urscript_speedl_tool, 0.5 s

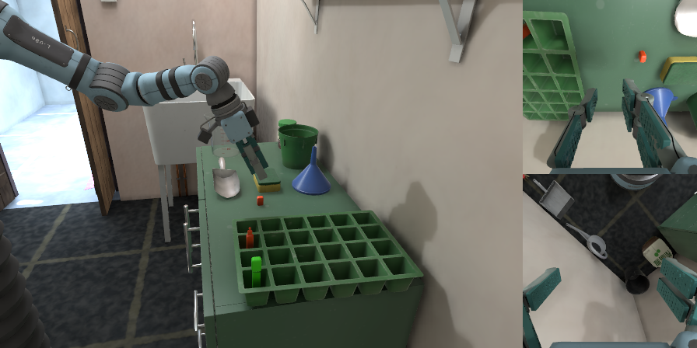R -360 221 5, 0 100 0, 56 0 83, 120. L -3 327 695, 42 91 7, -18 1 98, 34. Camera 472, 0 44 90, 100 -1 0

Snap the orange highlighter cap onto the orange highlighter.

speedl(in_tool([0.000, 0.000, 0.000, 0.00, 0.00, 0.00]), a=5) # right
rq_move(0) # right
speedl(in_tool([0.009, 0.126, 0.081, -0.01, -0.01, -0.02]), a=5) # left
rq_move(183) # left
